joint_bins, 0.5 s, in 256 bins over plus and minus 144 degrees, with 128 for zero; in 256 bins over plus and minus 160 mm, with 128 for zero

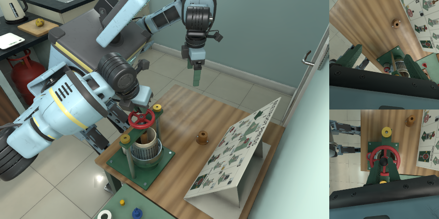R joints 153 64 -87 119 -49 90 147, 379 -223 1081, -3 38 -92, 100 10 1, 19. L joints 154 14 -92 86 121 -97 105, 468 21 1082, -1 0 -100, 52 -85 0, 102. Torso joints 334. Base. Camera 684 -655 1578, -32 64 -69, 90 43 -3

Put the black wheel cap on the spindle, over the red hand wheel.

127 129 128 129 127 127 128 0 128 128 128 128 128 128 128 237 128 128 128 128
